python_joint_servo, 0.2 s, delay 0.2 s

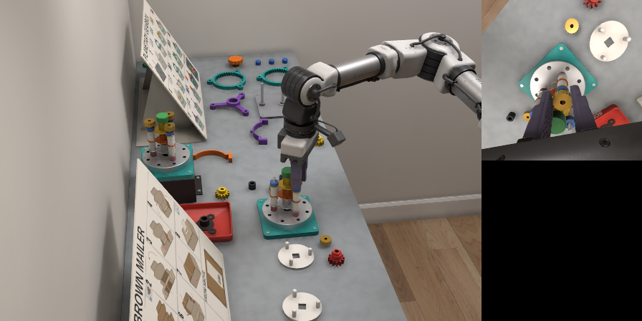R joints 82 99 -83 111 -79 94 -120, 655 -199 927, 1 0 -100, 50 86 0, 24. Torso joints 580. Base. Camera 900 930 1740, -9 -83 -55, -99 12 -3
arm.servo_j([1.430, 1.723, -1.440, 1.930, -1.384, 1.632, -2.096])
arm.gripper.move(0.024)
torso.move(0.580)
base.move(0.000, 0.000, 0.000)

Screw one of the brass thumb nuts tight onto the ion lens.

arm.servo_j([1.424, 1.792, -1.489, 1.922, -1.340, 1.568, -1.164])
arm.gripper.move(0.015)
